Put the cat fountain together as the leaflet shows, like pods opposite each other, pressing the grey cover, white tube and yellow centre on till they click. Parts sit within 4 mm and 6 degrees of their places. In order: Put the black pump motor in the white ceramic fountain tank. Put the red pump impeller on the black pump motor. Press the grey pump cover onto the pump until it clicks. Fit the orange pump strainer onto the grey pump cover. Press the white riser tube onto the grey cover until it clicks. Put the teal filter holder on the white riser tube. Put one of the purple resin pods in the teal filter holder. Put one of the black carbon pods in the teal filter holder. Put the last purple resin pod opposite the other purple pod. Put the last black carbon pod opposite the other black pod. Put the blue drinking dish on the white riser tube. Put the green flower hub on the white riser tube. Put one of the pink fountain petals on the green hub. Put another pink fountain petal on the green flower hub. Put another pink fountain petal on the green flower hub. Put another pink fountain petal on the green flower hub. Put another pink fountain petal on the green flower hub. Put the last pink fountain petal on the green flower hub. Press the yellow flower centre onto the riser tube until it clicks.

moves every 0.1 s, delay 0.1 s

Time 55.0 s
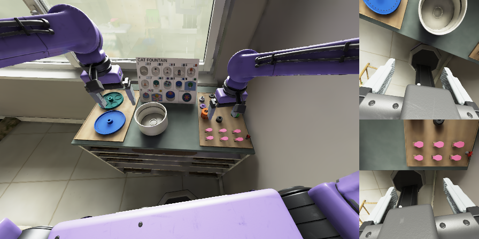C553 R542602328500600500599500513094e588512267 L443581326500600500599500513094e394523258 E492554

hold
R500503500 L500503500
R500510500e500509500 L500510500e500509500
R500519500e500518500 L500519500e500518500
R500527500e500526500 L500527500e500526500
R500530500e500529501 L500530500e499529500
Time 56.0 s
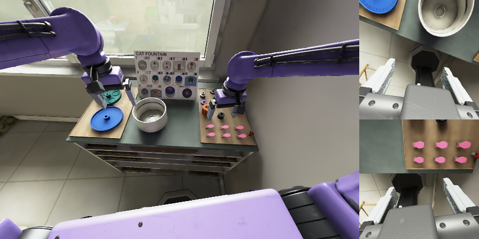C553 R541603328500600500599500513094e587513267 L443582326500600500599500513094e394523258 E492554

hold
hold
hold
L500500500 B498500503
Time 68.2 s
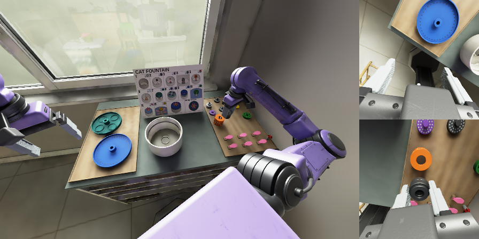C550 R558620358501600501583499555039e611590298 L408582294500600500584500554094e393524211 E468550

R411495475
R411496475
R411496475
R411499475
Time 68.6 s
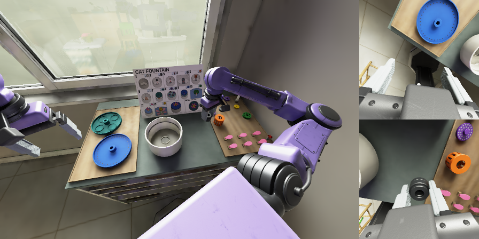C550 R530618350501600500583499555039e603574313 L408582294500600500584500554094e393524211 E468550

R411504476
R413513476
R416525477e423471533
R426539480e426489528
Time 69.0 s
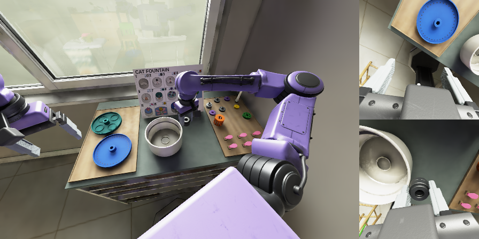C550 R502619343502600500583499555039e583556328 L408582294500600500584500554094e393524211 E468550

R441554484e436507524
R459558489e453516518
R477551493e470518512
R489535496e485515507
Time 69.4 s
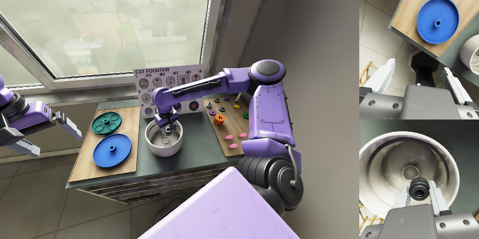C550 R482633338502600500583499555039e562555336 L408582294500600500584500554094e393524211 E468550

R497519498e494508503
R499508500
hold
hold
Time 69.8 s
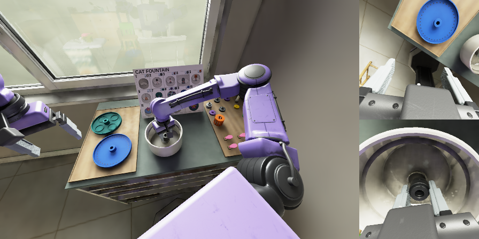C550 R479642337500600500583500555039e558558338 L408582294500600500584500554094e393524211 E468550

hold
R498502500
R497504499
R496507499
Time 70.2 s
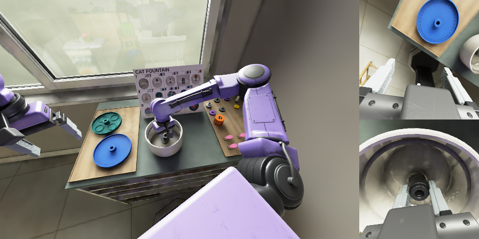C550 R478643337500600500583500555039e557559338 L408582294500600500584500554094e393524211 E468550

R496508499
R498509500
R499510500
R500510500
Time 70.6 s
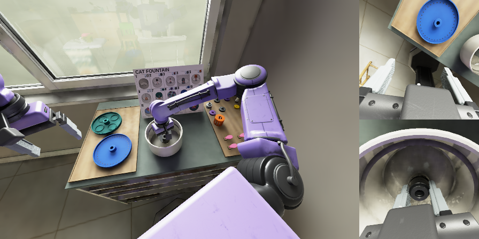C550 R477645337500600500583500555039e556559338 L408582294500600500584500554094e393524211 E468550

R500510500
R500508500
hold
hold
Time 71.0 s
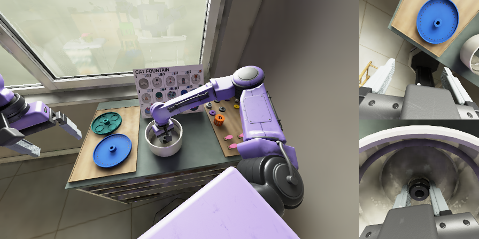C550 R477648337500600500583500555039e555561339 L408582294500600500584500554094e393524211 E468550

hold
R500501500500500500510
hold
hold
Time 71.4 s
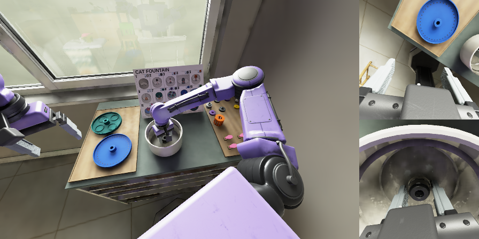C550 R477649337500600500583500555049e555561339 L408582294500600500584500554094e393524211 E468550

hold
R500494499
R500486500e504497499
R503469500500506500500e509489496
R508450500500516499500e516476491
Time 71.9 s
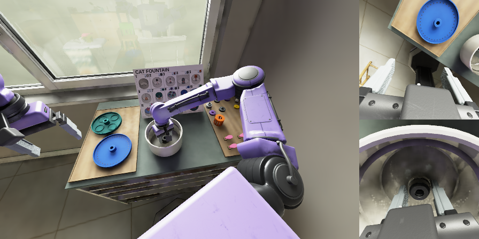C550 R477647337500600500583500555049e555560339 L408582294500600500584500554094e393524211 E468550

R521438500500526498500e528470486
R539435500501534498500
R559446500501537498500
R576461501501537498500
